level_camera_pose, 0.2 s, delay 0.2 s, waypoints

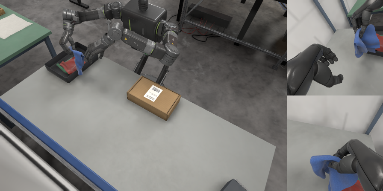R -411 811 917, 38 86 -33, -65 -1 -76, 0, tips 19 41 125, 20 56 127, 8 50 127, -12 44 120, -28 49 109. L -252 755 823, -16 98 9, 95 12 28, 40, tips 15 -19 124, 20 -74 126, 4 -74 125, -13 -75 122, -27 -77 109. Base. Camera 1883, 2 80 59, 100 -3 0
R397703479538586467435499424000t500500500i500500500m500500500r500500500l500500500 L437689456484598509595512528040t500500500i500500500m500500500r500500500l500500500 B500500500

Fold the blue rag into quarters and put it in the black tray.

R396702481535590475441501420000t500535482i499477490m497488493l500501500 L440691457485599508598513517040
